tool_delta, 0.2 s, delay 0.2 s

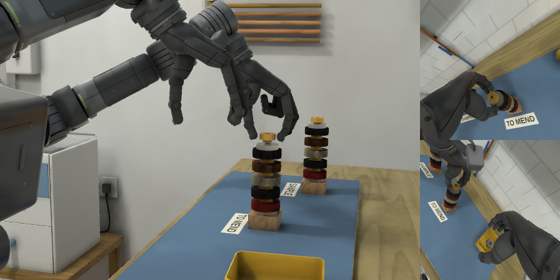R -5 113 827, 0 100 0, 99 0 14, 67, tips 15 5 124, 21 87 125, 4 88 125, -12 88 122, -27 90 109. L 109 171 1027, 0 100 0, -100 0 9, 35, tips 15 -22 124, 24 -72 126, 6 -72 125, -10 -41 63, -22 -40 56. Camera 1233, 0 18 98, 100 -1 0

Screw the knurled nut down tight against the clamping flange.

R499500500500500500499t500500500i500501500m500500500r500500500l500500500 L502500501499500390499t500500500i500500500r500500503l500500503
